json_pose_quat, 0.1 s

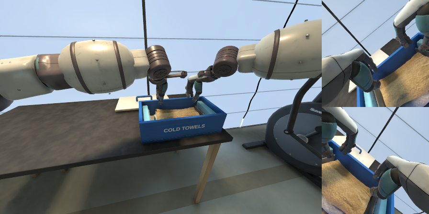R 798 -308 164, 17 0 -99, 98 13 16, 29, tips 21 34 153, 30 82 155, 6 83 155. L 806 -125 165, 17 0 -99, -97 19 -17, 28, tips 21 -34 153, 30 -82 155, 6 -82 155. Base. Head -11 29. Camera 275 -18 408, 86 -17 -48, -20 -98 0
{"right": {"position": [0.798, -0.308, 0.164], "rotation": [0.064, 0.659, 0.748, 0.054], "gripper": 0.029, "thumb": [0.021, 0.034, 0.153], "index": [0.030, 0.082, 0.155], "middle": [0.006, 0.083, 0.155]}, "left": {"position": [0.806, -0.125, 0.165], "rotation": [0.065, -0.636, 0.767, -0.054], "gripper": 0.028, "thumb": [0.021, -0.034, 0.153], "index": [0.030, -0.082, 0.155], "middle": [0.006, -0.082, 0.155]}, "base": [0.000, 0.000, 0.000], "head": [-0.200, 0.499]}

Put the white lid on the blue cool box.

{"right": {"position": [0.792, -0.311, 0.180], "rotation": [0.046, 0.656, 0.752, 0.033], "gripper": 0.030}, "left": {"position": [0.799, -0.122, 0.181], "rotation": [0.043, -0.637, 0.769, -0.033], "gripper": 0.029}, "head": [-0.201, 0.499]}
